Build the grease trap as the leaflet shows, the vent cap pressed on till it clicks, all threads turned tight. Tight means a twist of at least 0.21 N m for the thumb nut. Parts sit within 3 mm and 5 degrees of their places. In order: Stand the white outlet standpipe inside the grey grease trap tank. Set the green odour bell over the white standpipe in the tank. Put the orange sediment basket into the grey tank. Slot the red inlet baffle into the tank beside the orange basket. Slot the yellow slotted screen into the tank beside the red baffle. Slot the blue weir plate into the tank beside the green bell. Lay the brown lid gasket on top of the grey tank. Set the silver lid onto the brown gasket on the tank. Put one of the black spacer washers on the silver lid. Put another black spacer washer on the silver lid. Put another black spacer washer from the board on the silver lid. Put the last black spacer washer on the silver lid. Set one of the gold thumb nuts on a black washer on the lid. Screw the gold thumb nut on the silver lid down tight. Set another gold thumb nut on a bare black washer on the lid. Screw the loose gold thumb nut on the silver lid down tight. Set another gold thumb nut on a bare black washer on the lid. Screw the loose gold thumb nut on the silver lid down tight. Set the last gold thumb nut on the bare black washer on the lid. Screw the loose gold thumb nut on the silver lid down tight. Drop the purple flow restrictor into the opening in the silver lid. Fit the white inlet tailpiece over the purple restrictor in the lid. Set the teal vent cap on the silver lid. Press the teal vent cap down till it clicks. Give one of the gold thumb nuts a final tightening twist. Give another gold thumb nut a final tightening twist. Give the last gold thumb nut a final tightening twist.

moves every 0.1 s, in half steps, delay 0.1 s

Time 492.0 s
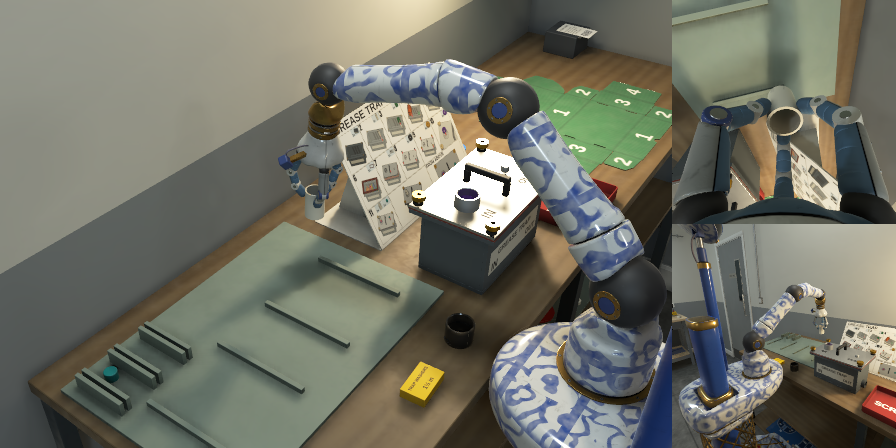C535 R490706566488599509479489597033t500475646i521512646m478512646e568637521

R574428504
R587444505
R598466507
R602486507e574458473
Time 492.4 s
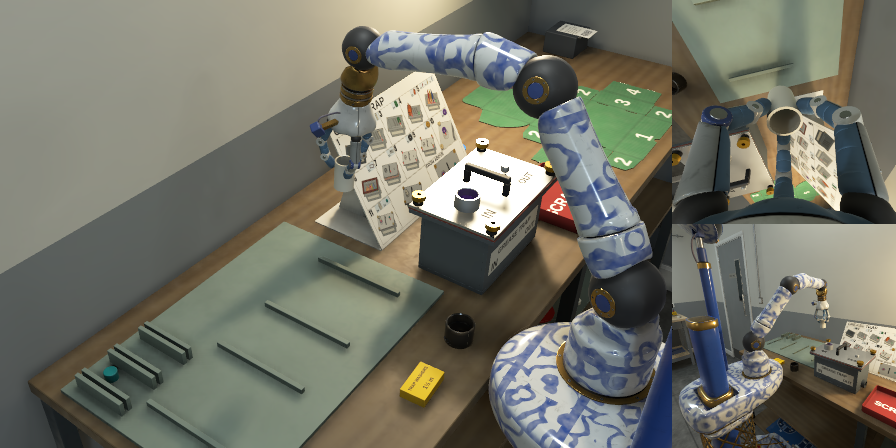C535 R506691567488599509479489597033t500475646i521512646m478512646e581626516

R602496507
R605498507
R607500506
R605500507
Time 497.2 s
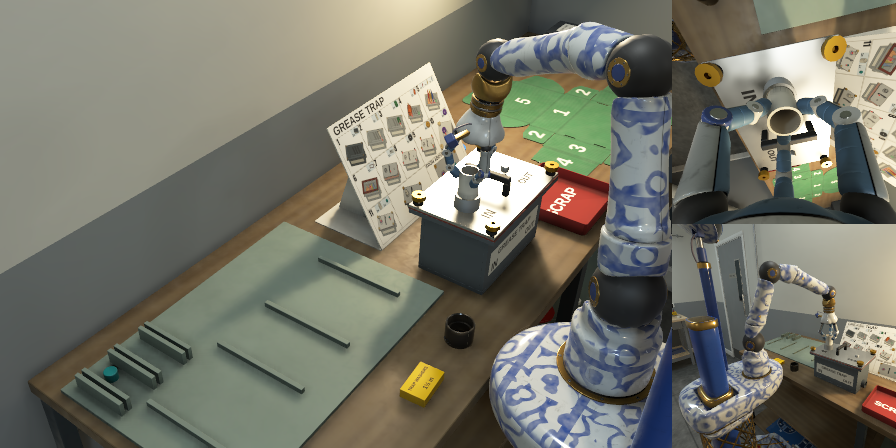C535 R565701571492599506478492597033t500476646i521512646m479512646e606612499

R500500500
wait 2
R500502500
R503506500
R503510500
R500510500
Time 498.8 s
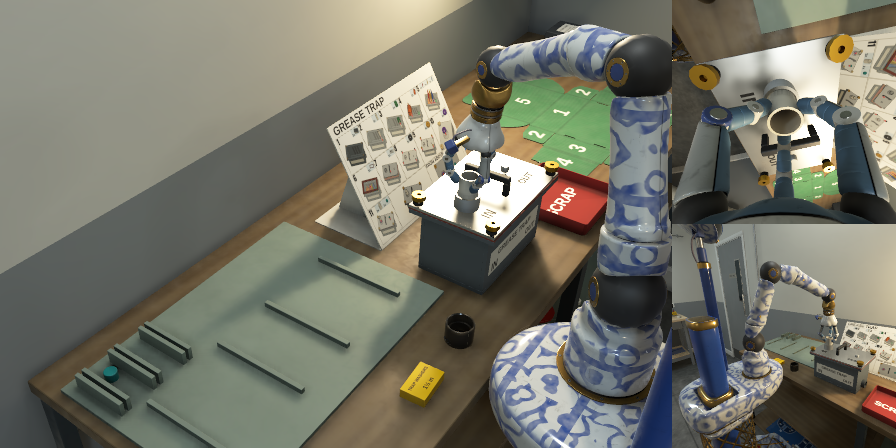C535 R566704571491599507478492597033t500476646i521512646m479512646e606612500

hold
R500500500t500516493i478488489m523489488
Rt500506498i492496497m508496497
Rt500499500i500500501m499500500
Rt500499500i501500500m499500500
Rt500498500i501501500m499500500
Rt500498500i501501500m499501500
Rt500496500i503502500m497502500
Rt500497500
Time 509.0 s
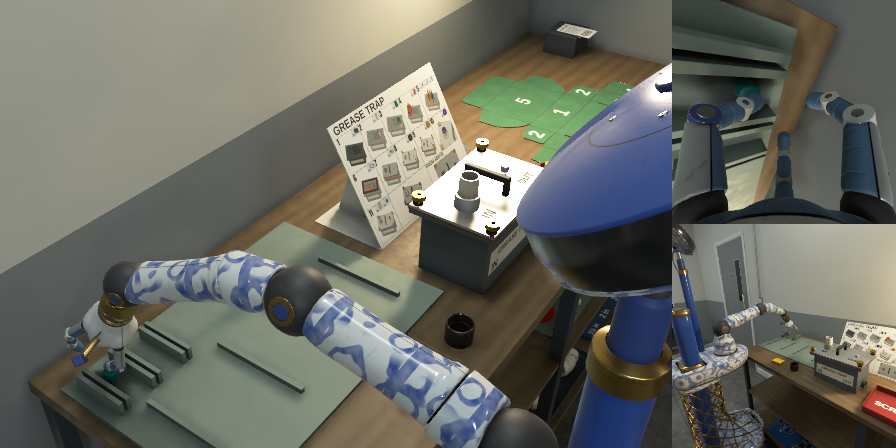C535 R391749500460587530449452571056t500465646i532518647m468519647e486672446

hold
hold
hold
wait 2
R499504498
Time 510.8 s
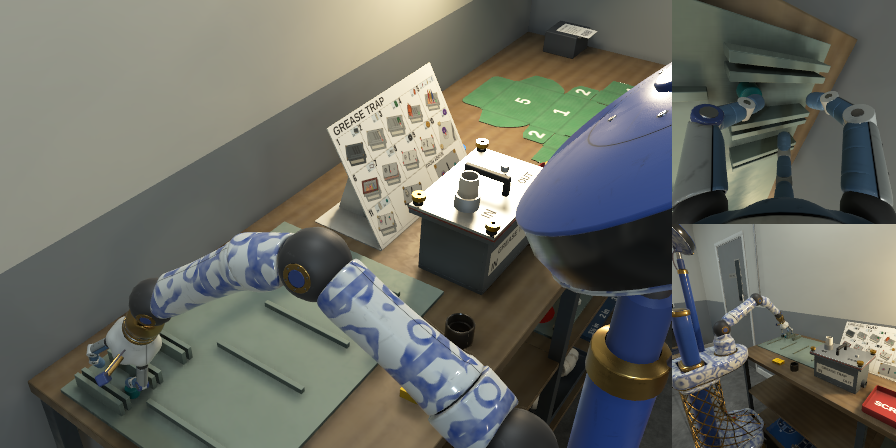C535 R404748489460586531450451572056t500466646i532518647m468519647e492652441

R523504484t500489502
R513506491t500489502
Rt500489502
hold
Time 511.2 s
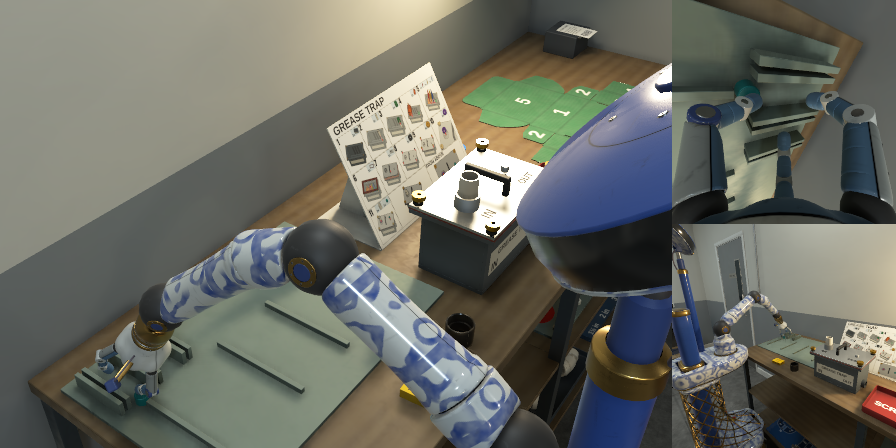C535 R408748486460586531450452572058t500464646i532518647m468519647e494648439

hold
R503494498495508496500t500498502i496498500m503498500
R504482495488520494500t500507501i495497500m508495500
R504482492479538488500t500511500i495497500m505497500
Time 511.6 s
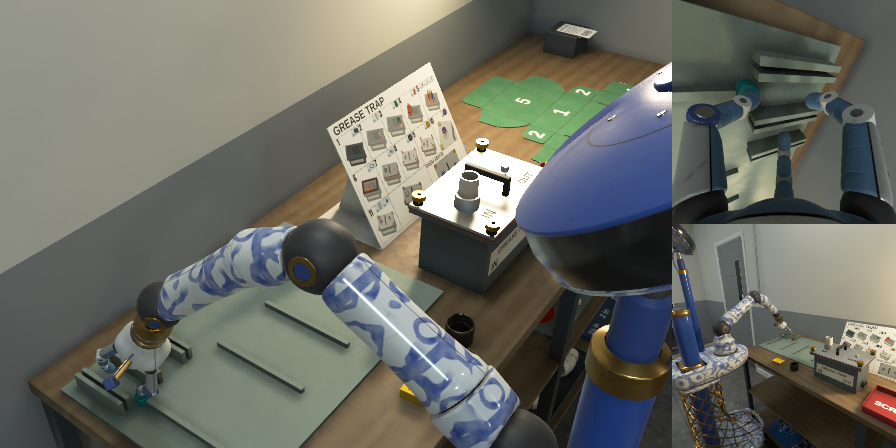C535 R409747486463588530452455575057t500461648i530517647m469518647e494647439

R507486485470550482500t500508499i495497500m505497500
R507490483465556481500t500504499i496498499m504498499
R509492484463558479500t500509497i488493496m512493496
R509498484466556480500t500503499i497499499m502499499
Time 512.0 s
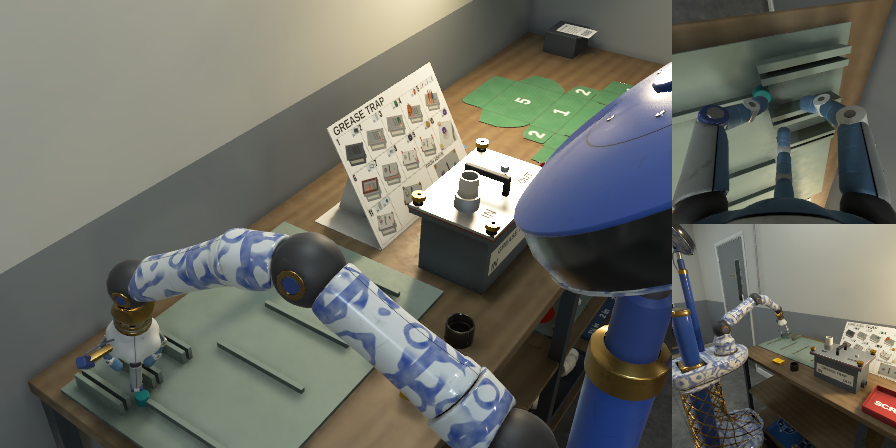C535 R411745483484597519480479596040t500472647i524514646m476514646e490652438

R508506487467554481500t500507498i492496497m507496497
R507522493476536487500t500497501i504502502m496502502
R505534497487518492500i504502502m496502502
R502524499
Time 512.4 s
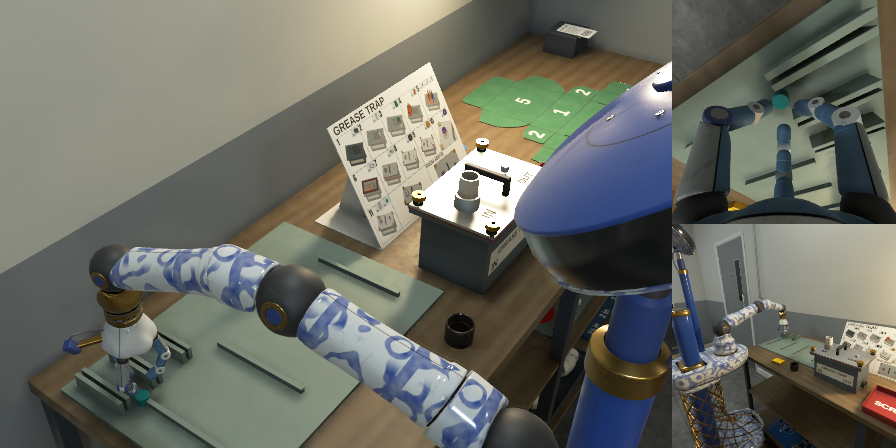C535 R412747480499600501511499599031t500476645i520512645m480511645e484668441

R500510500500502500500t500498501
hold
hold
R502488499500492500500
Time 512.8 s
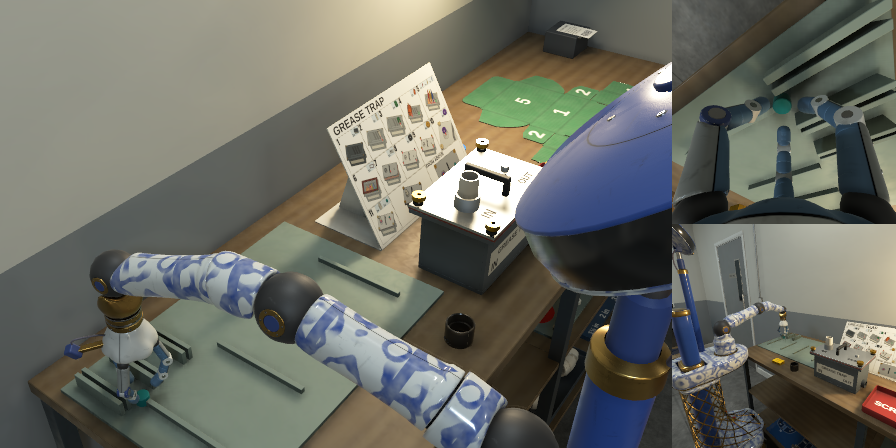C535 R412750479500600500513500599037t500473647i523513647m477513646e483671441

R502476499500484500500
R502470499500478500500
R502476499500476500500
R502502499499484498500
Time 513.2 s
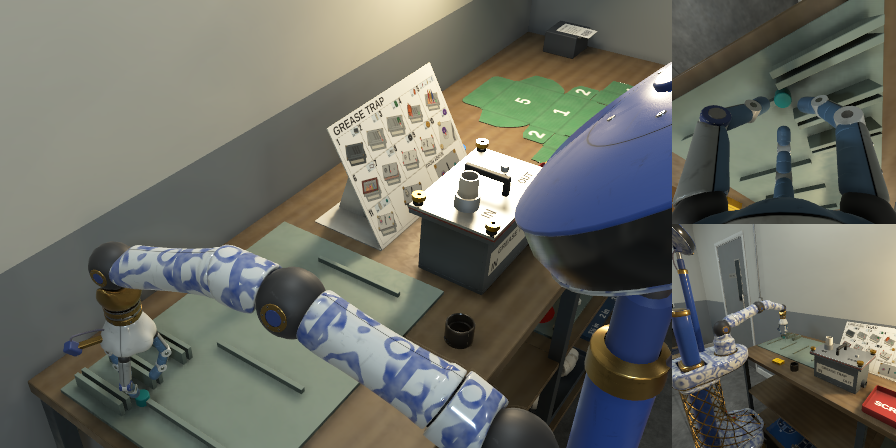C535 R413745479500600500501500600037t500473647i523513647m477513646e484669441

R502524499499492498500
R499524498
hold
hold
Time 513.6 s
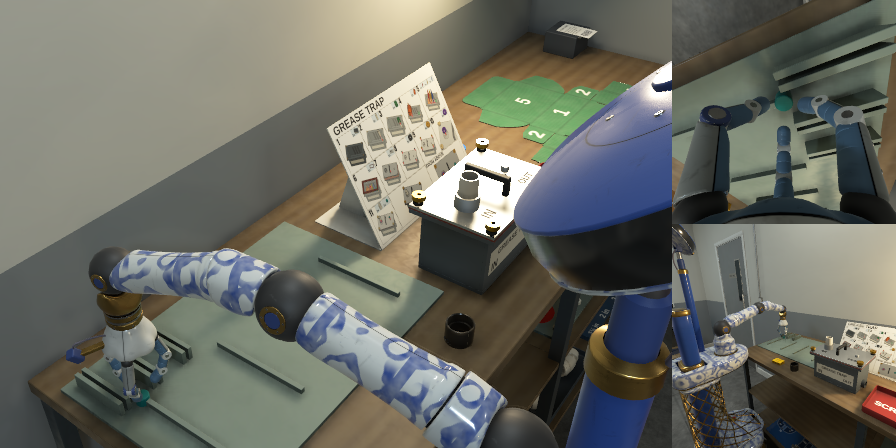C535 R413748479500600500495500600037t500473647i523513647m477513646e483670442

hold
R501518502501502502500
R501534502
R500536500
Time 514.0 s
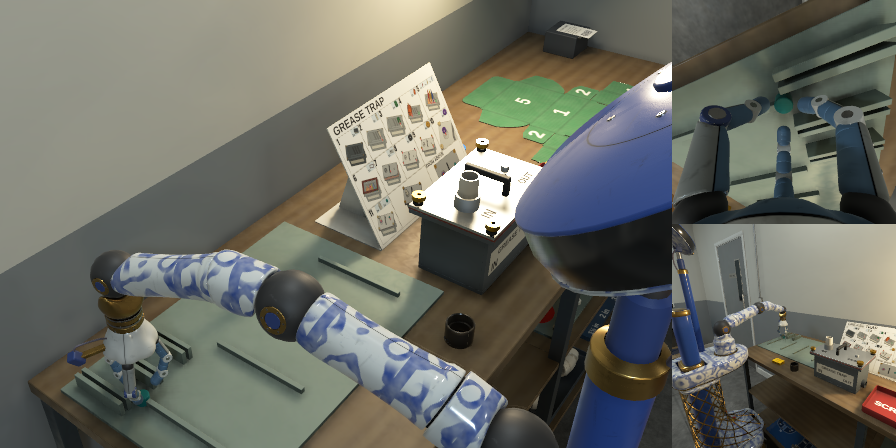C535 R413751479500600500496500600037t500473647i523513647m477513646e483670442

R500530500
R500516500
hold
R500500500
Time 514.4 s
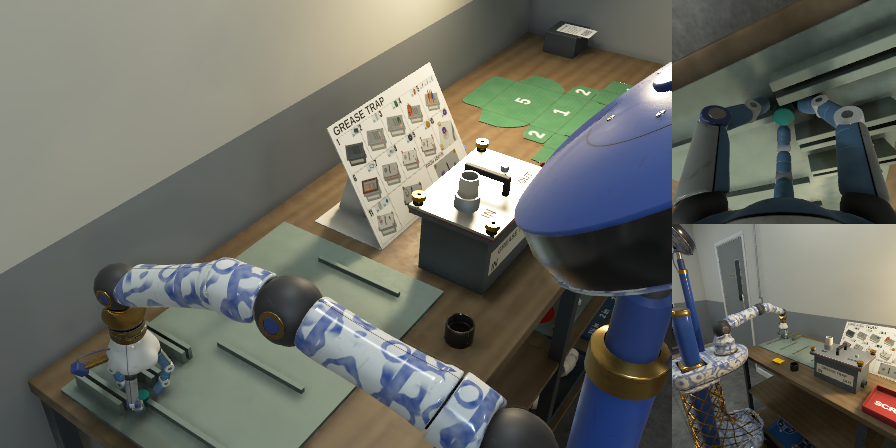C535 R413756479500600500496500600037t500473647i523513647m477513646e483673442

hold
Rt500503500i498499500m502499500
Rt500509500i493496500m507496500
Rt500505500i497498500m503499500
Rt500507497i491495496m509495496
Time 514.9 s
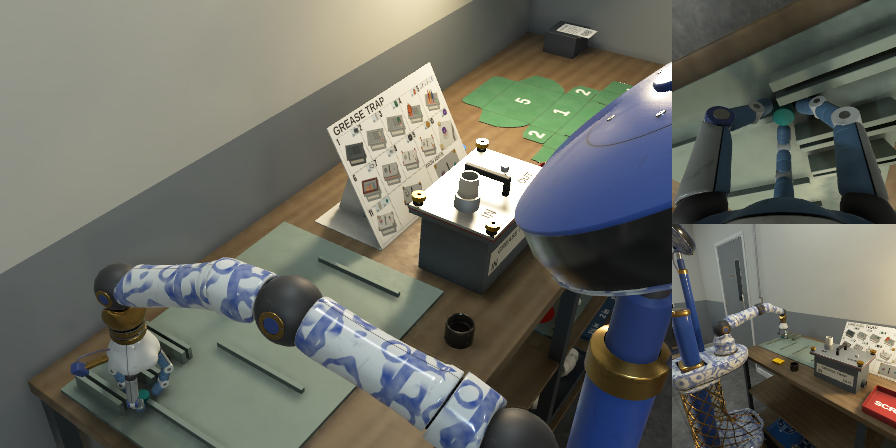C535 R413756479500600500496500600028t500478647i520511647m480511647e483673442

Rt500502500i498499500m502499500
Rm500500501
Rt500507497i491495496m508495496
Rt500516491i479488487m520488488
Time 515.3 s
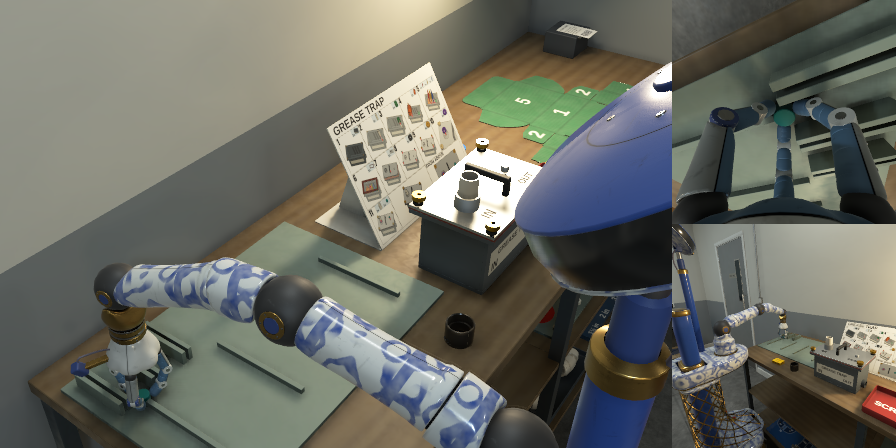C535 R413756479500600500496500600024t500481647i517510647m482510646e483673442

Rt500521488i473485481m526485482
Ri475485482
hold
Ri475486483m524486484
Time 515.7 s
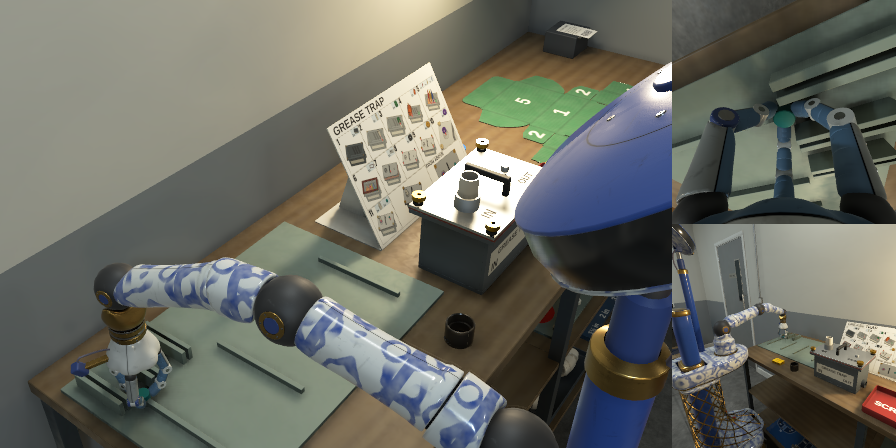C535 R413756479500600500496500600019t500483645i516508645m485509645e483673442

hold
hold
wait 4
R503478500t500517491i477488486m521487487
R507454503500502500500t500516492i479490487m519488488
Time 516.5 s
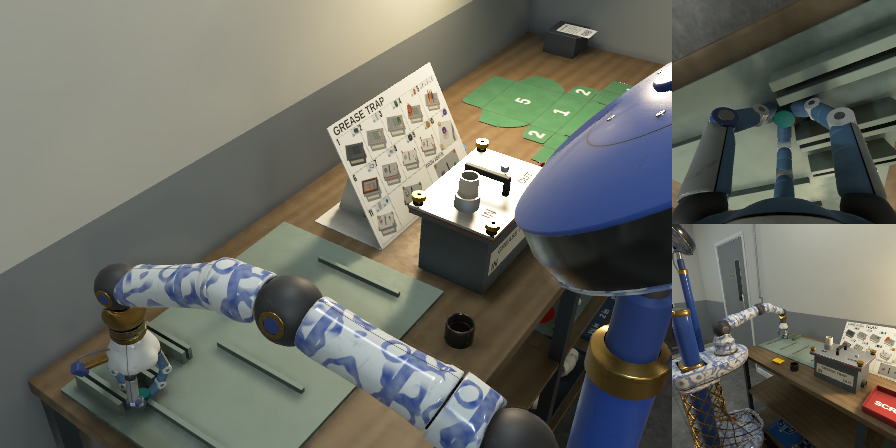C535 R413756479500600500496500600019t500483645i516508645m485509645e483673442

R517432507500508500500t500514493i480490489m518488490
R528418515500512500500i481491489m517489490
R535406519500516500500t500513493i482491490m517490490
R538402520499516498500t500513494i483491491
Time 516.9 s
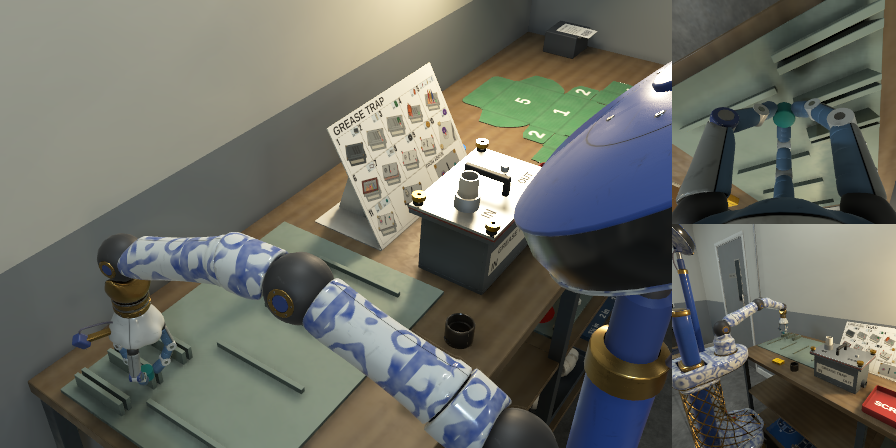C535 R417740482499600501503499600019t500483645i515509645m484509645e486663442

R537404518499516498500t500512494m516490491
R537404518499516498500
R538404520499516498500
R538404520499516498500e532468504
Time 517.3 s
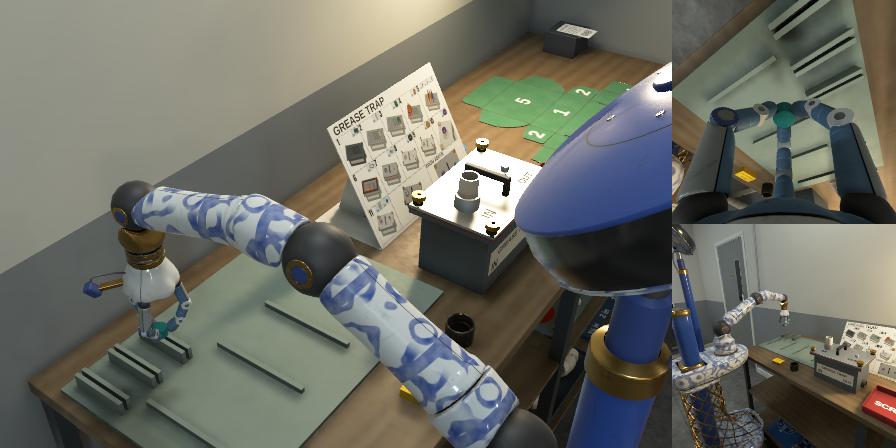C535 R425719486500600500515500599020t500483645i515509645m484509645e493651442

R546410524500520500500
R557420529500524500500
R568442535499530498500i484491491m515491491
R577464541499534498500
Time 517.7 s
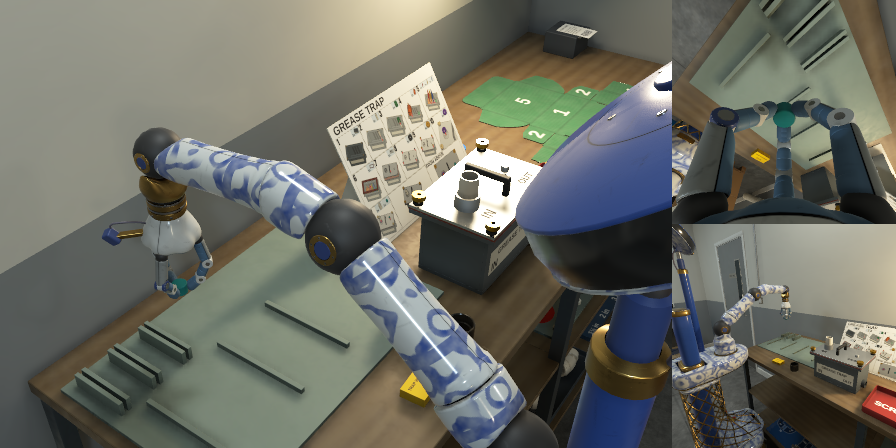C535 R436701491499600501531500595020t500483645i515509645m484509645e501642442

R581484543499536498500
R581494543500536500500
R581500543500536500500
R583500545499536498500
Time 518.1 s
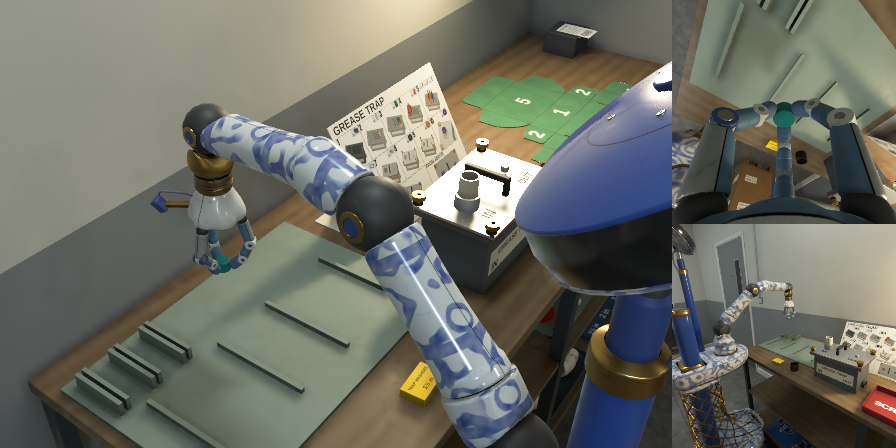C535 R454697501499600500555500583020t500483645i516509645m484509645e511634443

R581500543499536498500i484492491
R581500543500534500500
R577498541500532500500t500511495
R568498535500530500500
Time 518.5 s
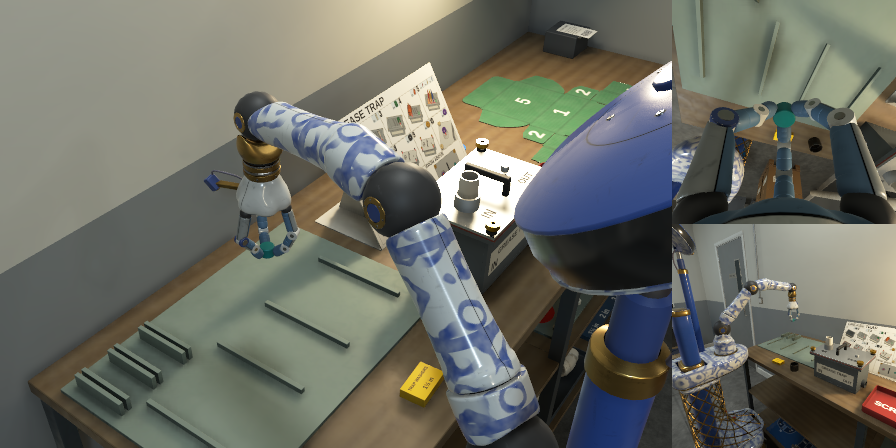C535 R471698510499600500575501566020t500483645i516509645m484509645e519630444

R551500528502524499500
R535500519500516497500
R519500509
hold
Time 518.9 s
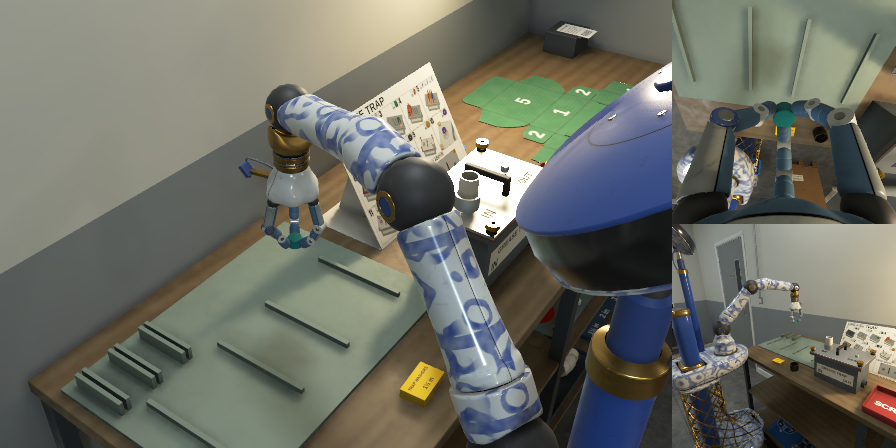C535 R482697515500600500585500553020t500482645i516509645m484509645e523629445

hold
hold
B500498500
B500492500
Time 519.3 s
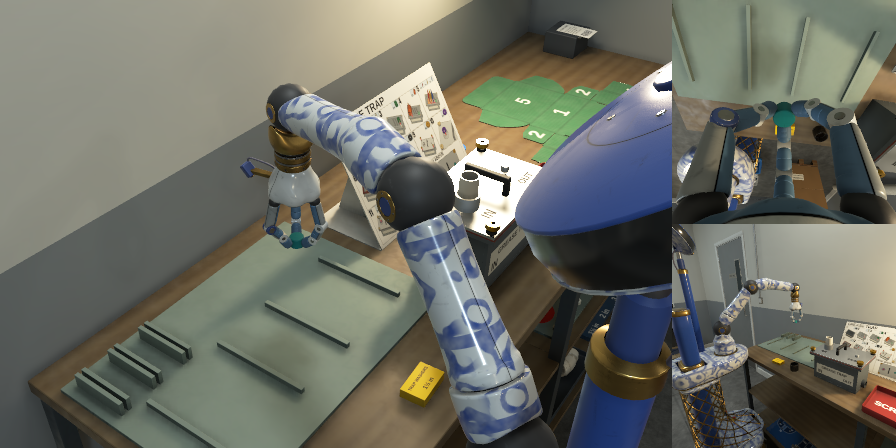C535 R482697515500600500585500553020t500482645i516509645m484509645e523629446

B500483500
B500473500
B500466500
B500459500
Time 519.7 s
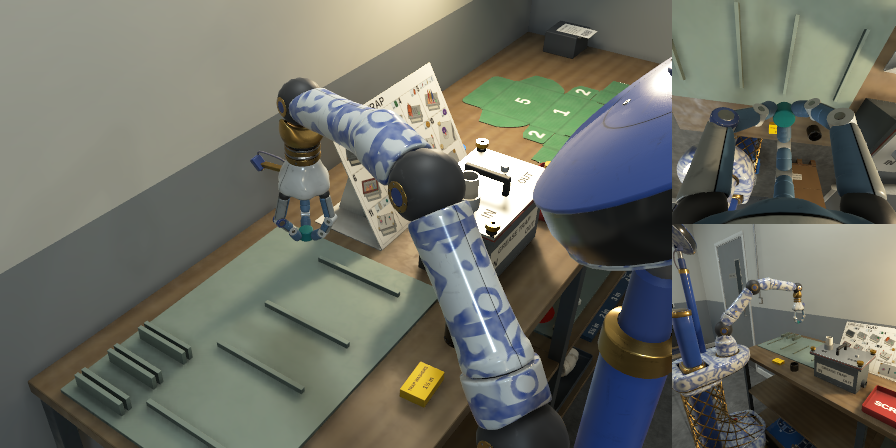C535 R487697522501600500585499553020t500482645i516509645m484509645e527629451

B500454500
B500450500
B500448500
B500446500
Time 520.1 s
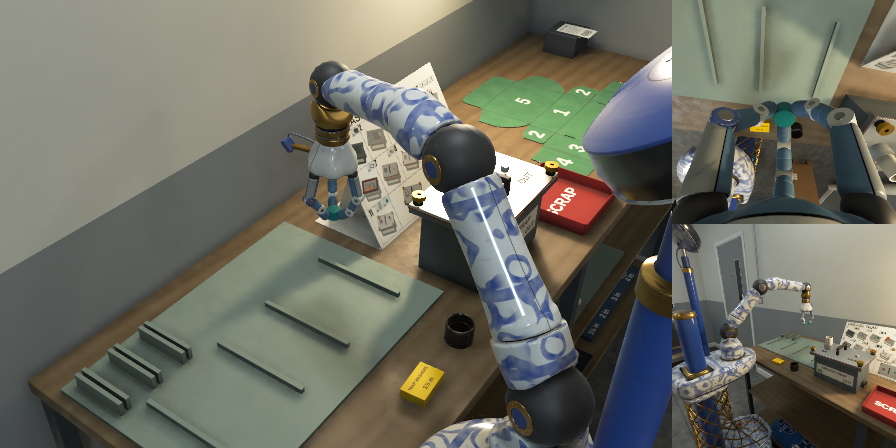C535 R499698538500600500585500553020t500482645i516509645m484509645e539629466

B500446500
B500450500
B500453500
B500458500
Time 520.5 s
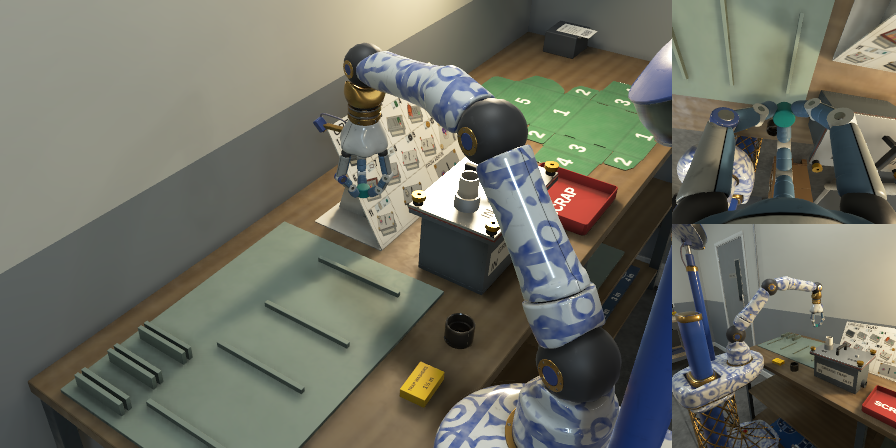C535 R513698556500600500585500553020t500482645i516509645m484509645e553629484

B500465500
B499473500
B499481500
B500491500
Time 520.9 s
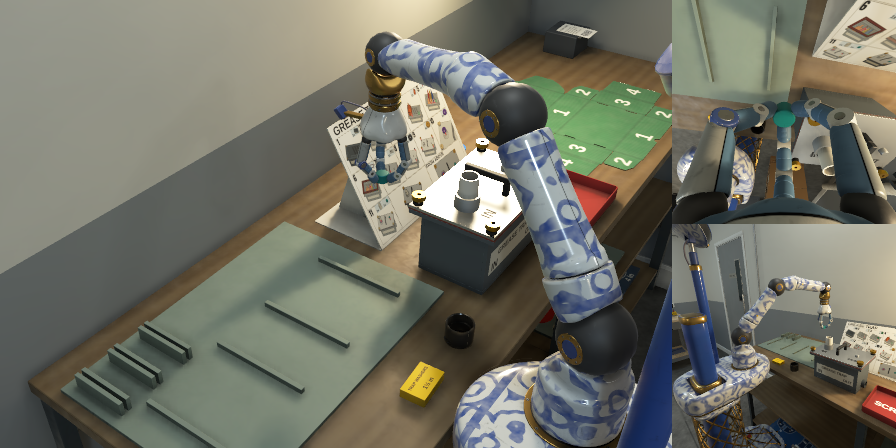C535 R522698567500600500585500553020t500482645i516509645m484509645e563629497

hold
hold
hold
hold
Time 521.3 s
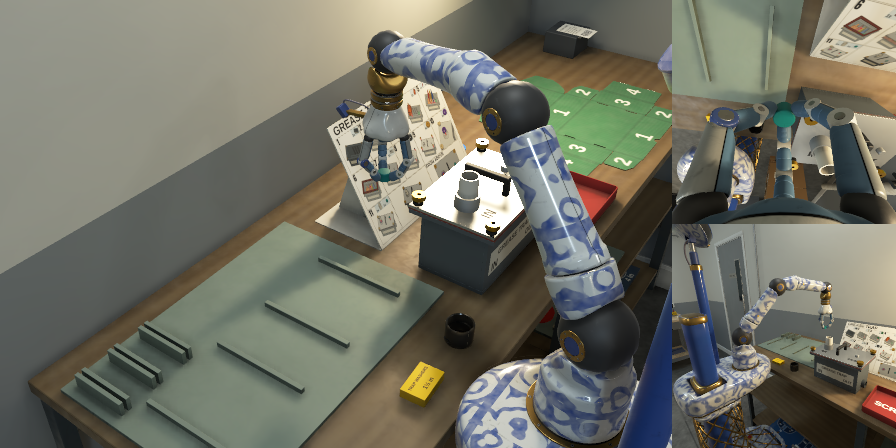C535 R523697568500600500584500553020t500482645i516509645m484509645e564629499

hold
hold
R517500507500508500500
R535500519500516500500
R556500531500524500500
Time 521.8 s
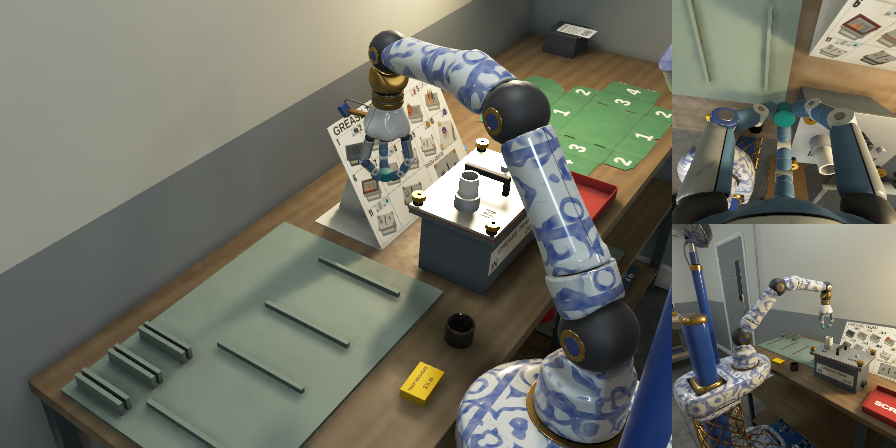C535 R524698569501600500586500552020t500482645i516509645m484509645e565629499

R571500538500530500500
R580500541500534500500
R584498544500538500500
R584498546500538500500
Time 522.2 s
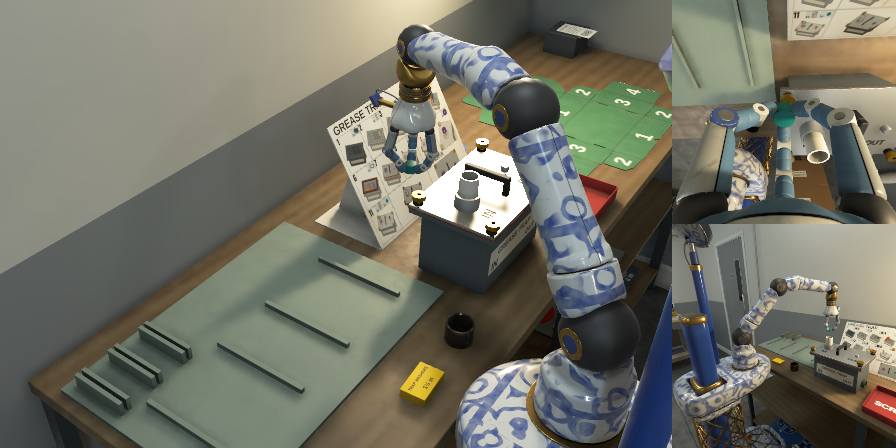C535 R538698577500600500595500532020t500482645i516509645m484509645e569629501

R583500545500536500500
R583500545500536500500
R584500544502536499500
R583504545502536499500
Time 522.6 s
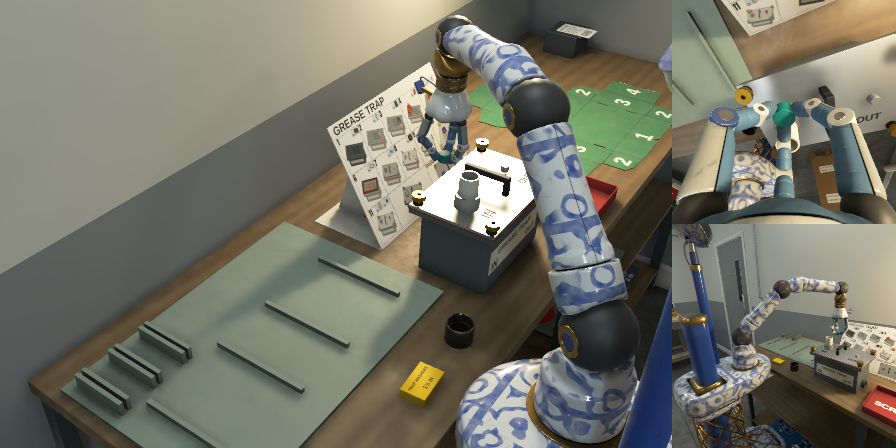C535 R557697586500600499600500504020t500482645i516509645m484509645e574632507

R583506545500536500500
R583512545500536500500
R584518544500536500500
R581520543500536500500
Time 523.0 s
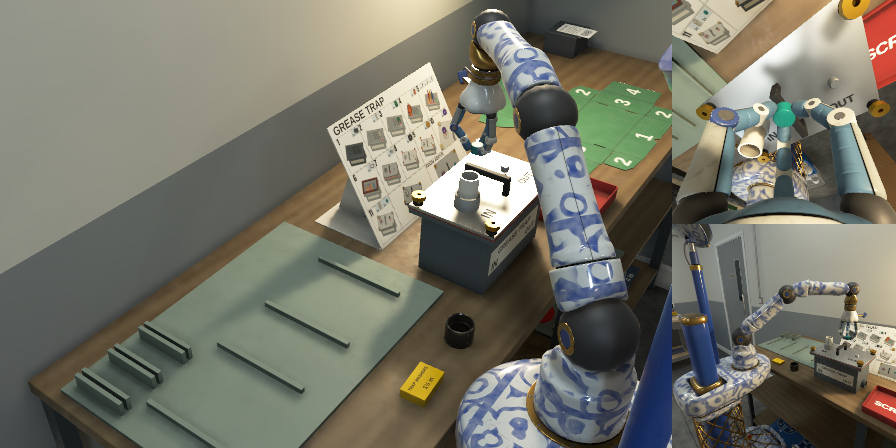C535 R575699596500600500597500477020t500482645i516509645m484509645e581639515

R576522542502534499500
R552534529502522499500
R524540513500510500500
R508526504500504500500
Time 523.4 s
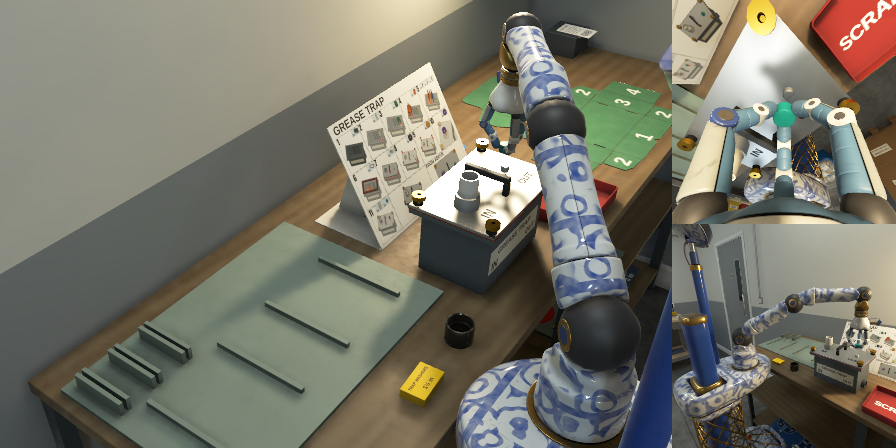C535 R590705604500600500589500455020t500482645i516509645m484509645e588650523

R501508502
hold
hold
R500500500
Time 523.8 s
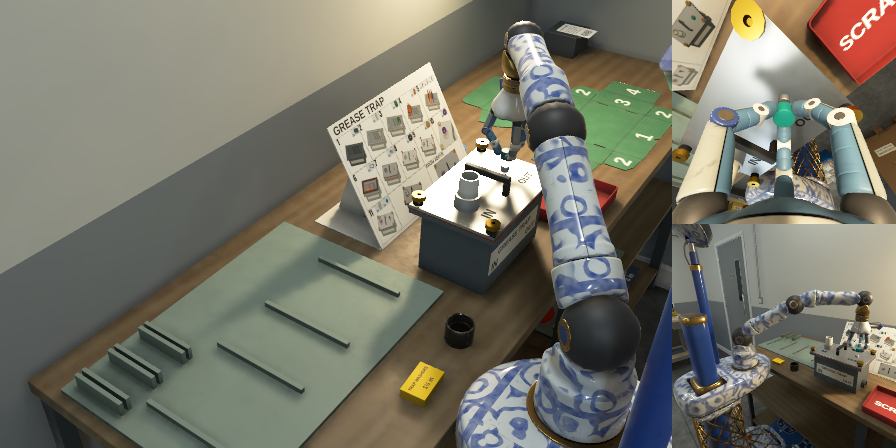C535 R591708605500600500589500454020t500482645i516509645m484509645e588651524

R500504500
R500508500
R500510500t500512494m514490492
R502510499
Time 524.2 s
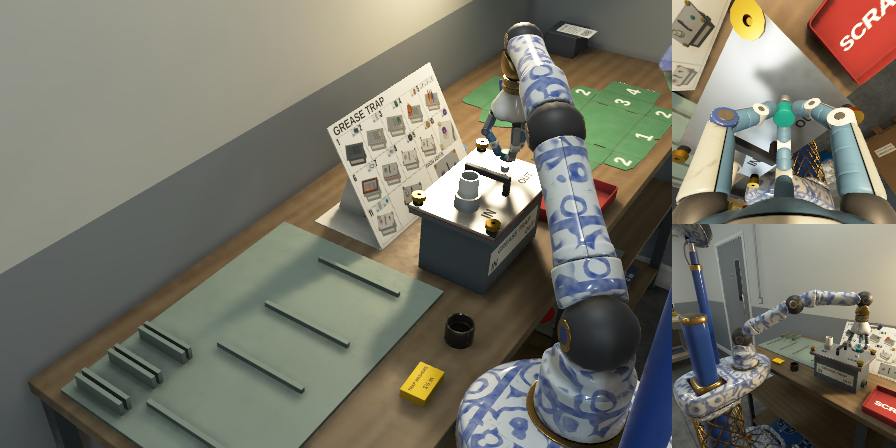C535 R591709605500600500589500454020t500482645i516509645m484509645e588650524

R500510497502500499500
R499510498
R500510500
R502510499
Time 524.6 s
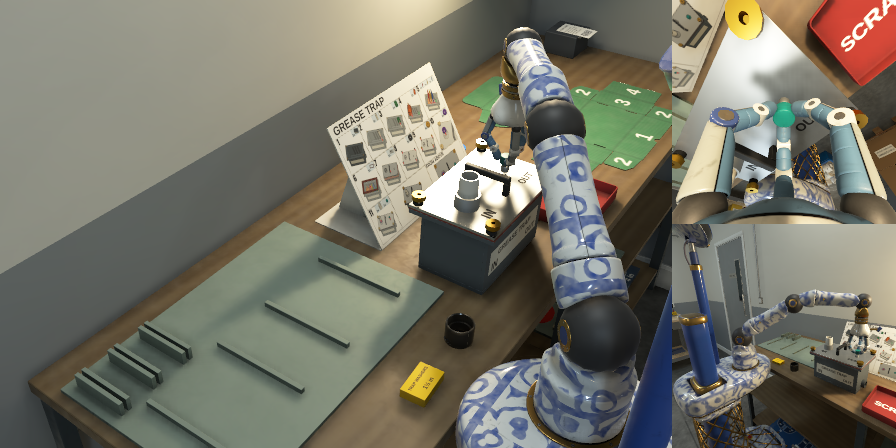C535 R591711605500600500589500454020t500482645i515509645m484509645e587649523

R502510499
R500508500
R500510500
R500512500
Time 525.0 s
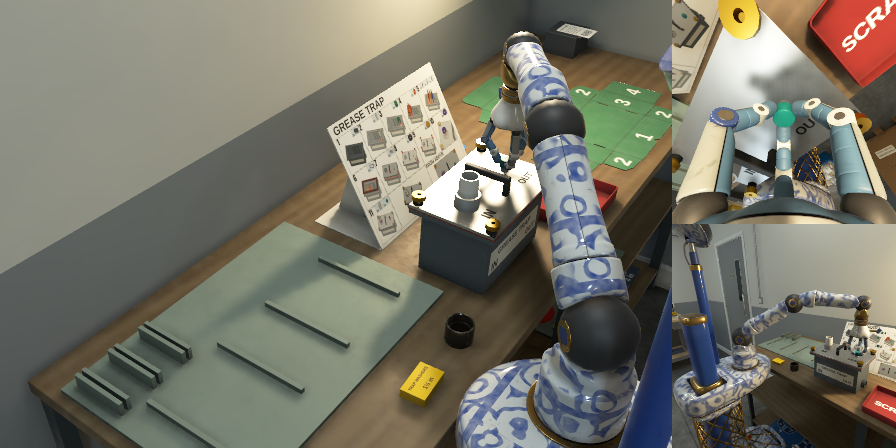C535 R591714605500600500589500454020t500482645i515509645m484509645e587649523

R500512500
R500510500
R500510500m515492492
R500508500
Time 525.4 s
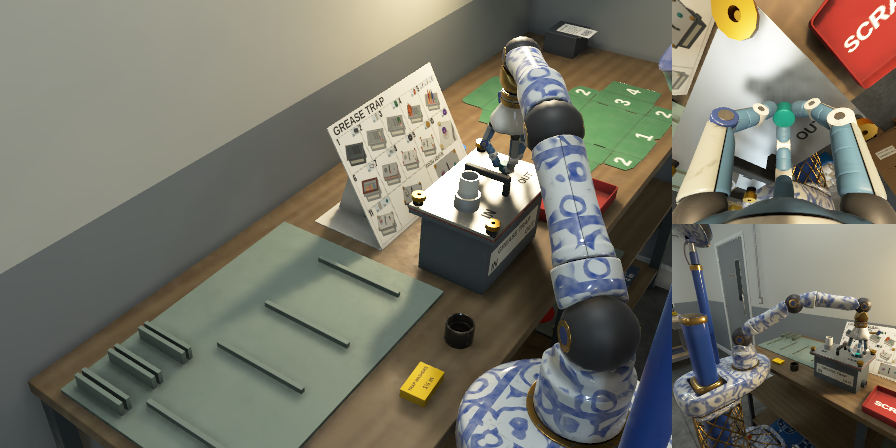C535 R591716605500600500589500454020t500482645i515509645m484509645e587649523

R500500500
hold
R500500500
hold
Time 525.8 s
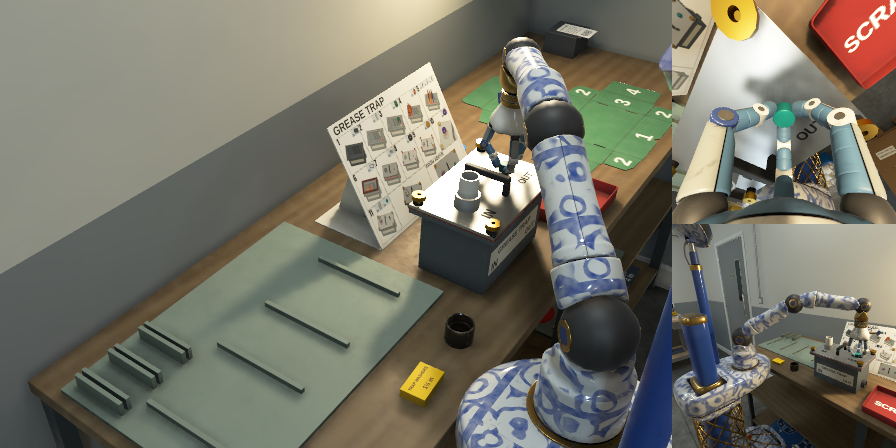C535 R591716605500600500589500454019t500483645i515509645m484509645e587649523

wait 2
Rt500515492i482490489m518489489
R500506500t500519490i476487485m523486485
R500512500t500520489i476486484m524486484
R500514500
R500516500
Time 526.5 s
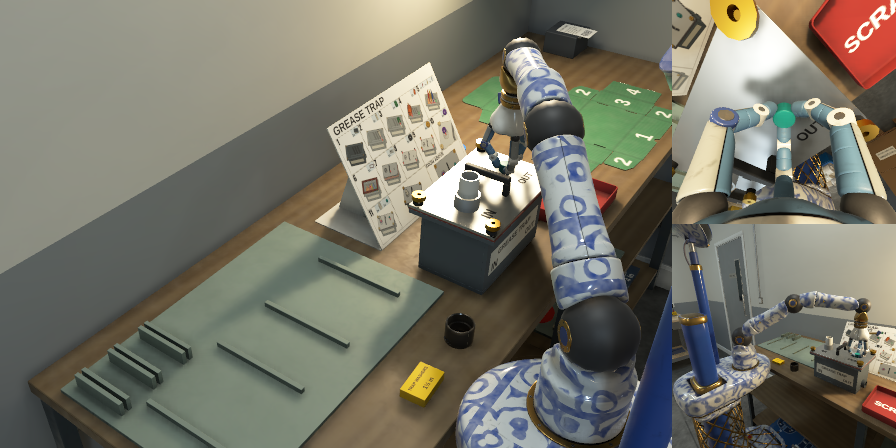C535 R591716605500600501589500454019t500483645i515509645m485509644e587649523

R500516500
R500518500
hold
R500518500
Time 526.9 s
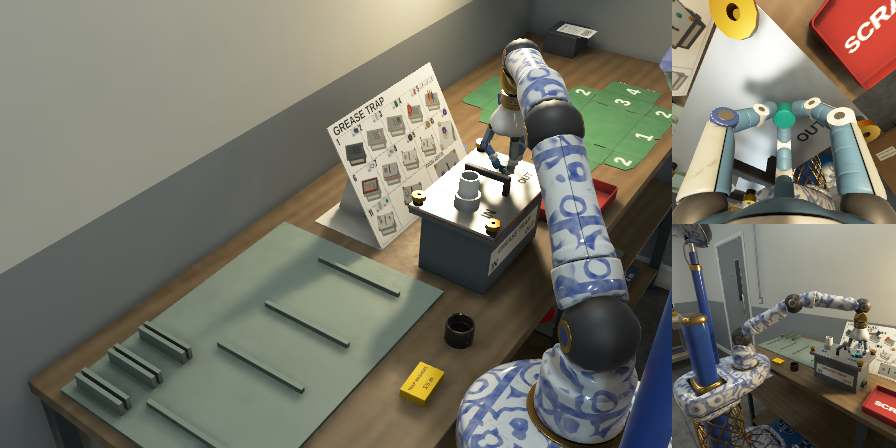C535 R591717605500600501589500454019t500483645i516508645m485509644e587649523

R500518500
hold
R501520502
hold
hold
hold
R500520500
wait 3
R501518502
R501512502
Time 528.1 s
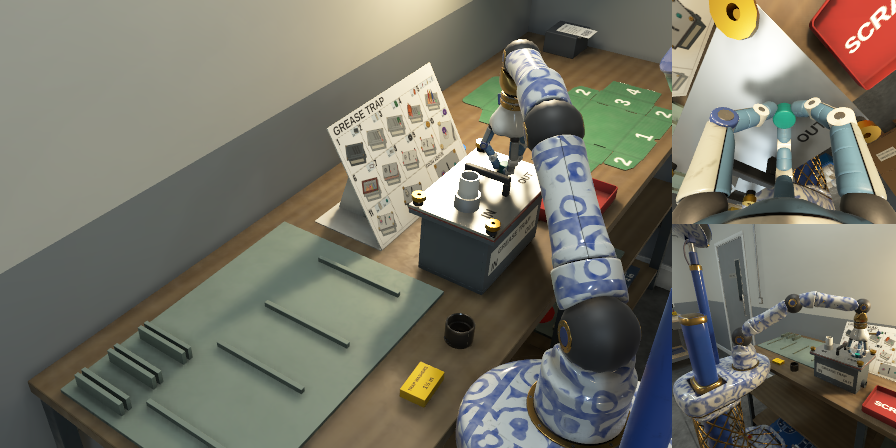C535 R591717605500600501589500454018t500483645i515508644m485509644e587649523

R500506500
R500502500
R500496500
R500492500
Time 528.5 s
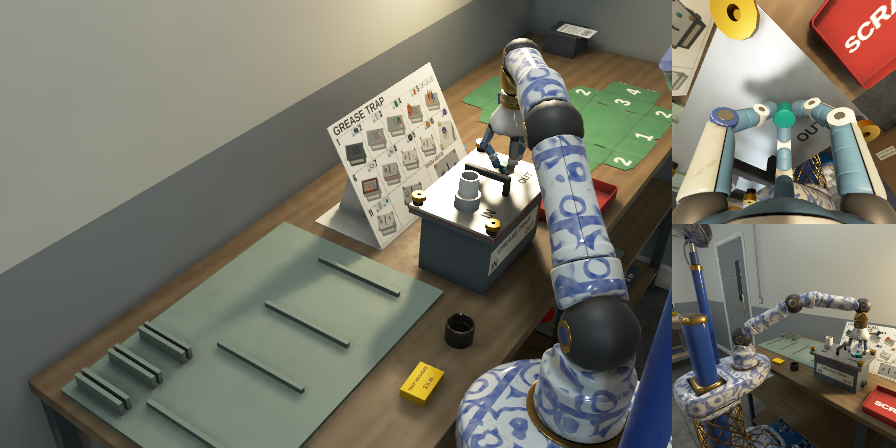C535 R591717605500600501589500454019t500483645i516508645m485509644e587649523

R502490499
R502490499i475486483m524485484
R502492499
R500496500
hold
R500496500
R502498499
hold
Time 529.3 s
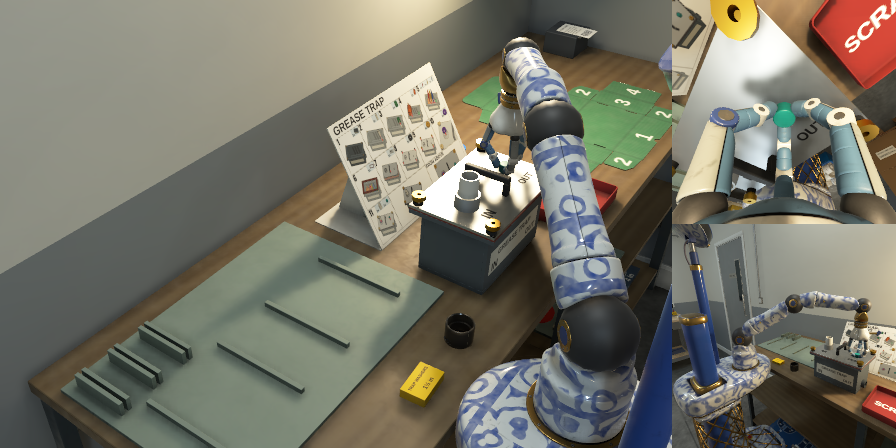C535 R591716605500600500589500454019t500483645i515508645m485509645e587649523

hold
R500500500
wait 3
Rt500517491i478488486m521488486
Rt500507497i490495495m510494495
Rt500499500i500500501m500500501
Rt500499500i501500500m499500500
Rt500499500i501501500m499501500
R500500500t500499499i501501499m499501499
hold
Rt500499500m499500500
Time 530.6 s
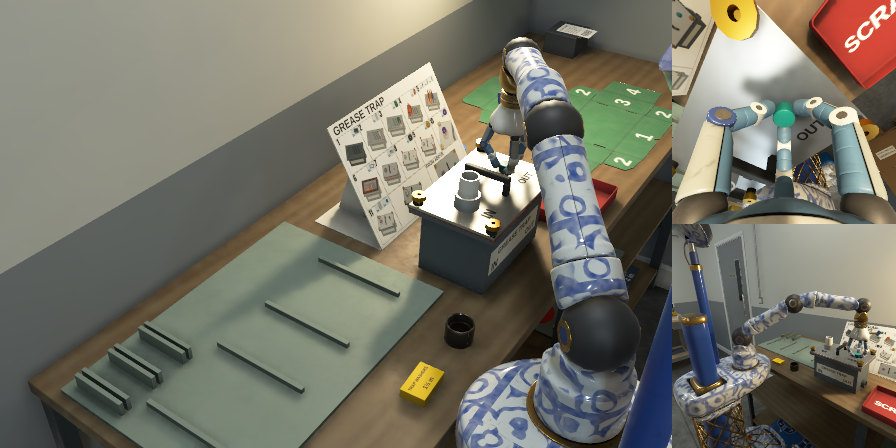C535 R591716605500600500589500454025t500480645i518510645m482511645e587649523

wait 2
R502472496500496500500t500494501i505503501m495503501
R503446490500490500500t500490501i509505501m492505501
R505446482500480500500t500491501i508505501
R508460473500468500500m495503501
